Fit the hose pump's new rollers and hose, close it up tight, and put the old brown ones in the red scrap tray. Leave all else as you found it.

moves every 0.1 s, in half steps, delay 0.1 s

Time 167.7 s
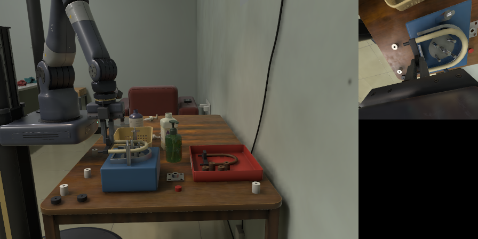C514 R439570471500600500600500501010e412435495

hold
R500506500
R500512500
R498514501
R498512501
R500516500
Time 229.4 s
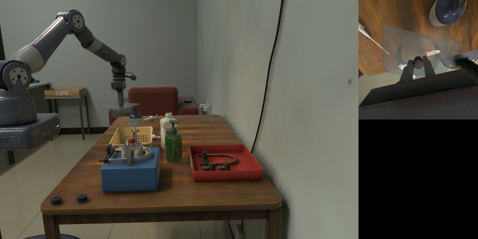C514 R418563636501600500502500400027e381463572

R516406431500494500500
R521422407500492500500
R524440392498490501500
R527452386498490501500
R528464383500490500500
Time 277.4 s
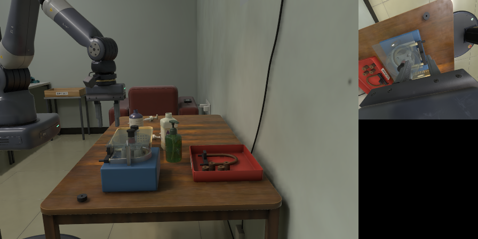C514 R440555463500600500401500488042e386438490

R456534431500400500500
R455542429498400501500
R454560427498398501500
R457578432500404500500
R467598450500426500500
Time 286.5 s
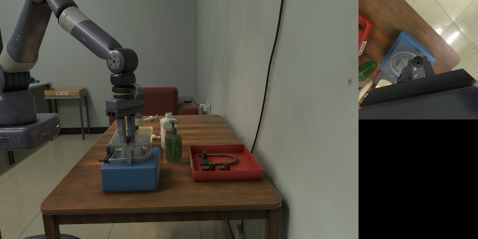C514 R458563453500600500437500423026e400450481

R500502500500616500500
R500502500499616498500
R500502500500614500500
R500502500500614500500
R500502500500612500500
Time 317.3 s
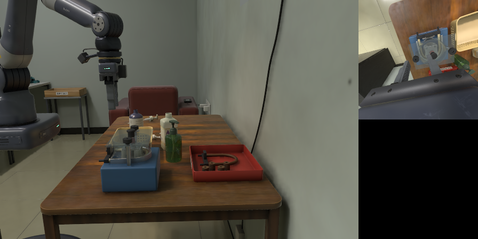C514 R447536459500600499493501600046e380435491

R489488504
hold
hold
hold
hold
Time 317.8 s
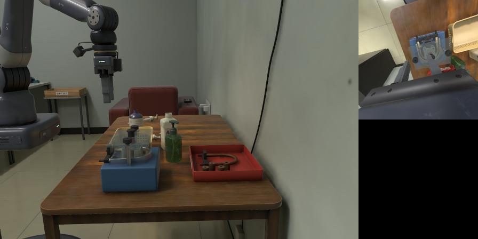C514 R445534459500600500493500600046e378434492

hold
hold
hold
hold
hold
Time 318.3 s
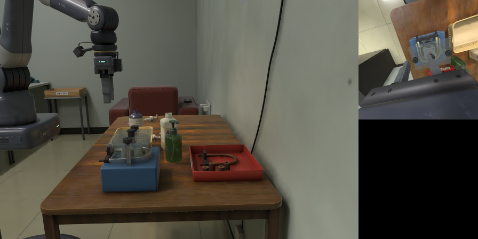C514 R445534459500600500493500600046e378434492

done
